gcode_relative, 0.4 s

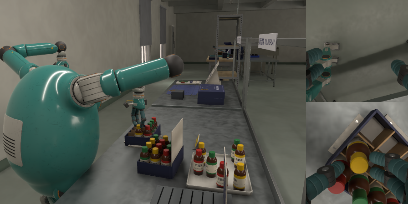R 368 -127 120, 1 3 -100, 29 96 3, 32, tips 0 -25 145, 12 24 146, -12 24 146. L 296 483 287, -1 0 -100, 100 9 -1, 90, tips 0 54 146, 12 -53 147, -12 -53 147. Base. Camera -538 -1036 558, 72 65 -24, 66 -75 -2

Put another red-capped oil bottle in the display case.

T1 G91 G1 X-7.9 Y-41.6 Z43.6 A0.0 B0.0 C0.0 S32.0
